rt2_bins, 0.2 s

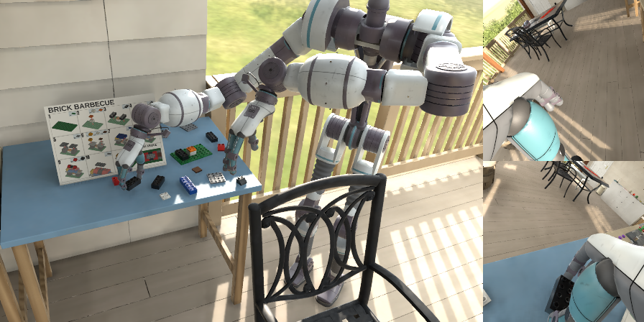R 701 -586 836, 2 0 -100, 100 0 2, 38, tips 21 18 153, 21 95 154, 9 56 78. L 682 -127 1126, 0 0 -100, -100 0 0, 119, tips 21 13 152, 30 -130 154, 6 -130 154. Base. Camera 1585 393 1803, -72 -42 -56, -54 84 7

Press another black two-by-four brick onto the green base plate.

0 99 131 133 128 128 91 207 128 128 128 128 128 128 128 128 128 128 128 128 128 128 128 0 128 128 128 128 128 128 128 128 128 128 128 128
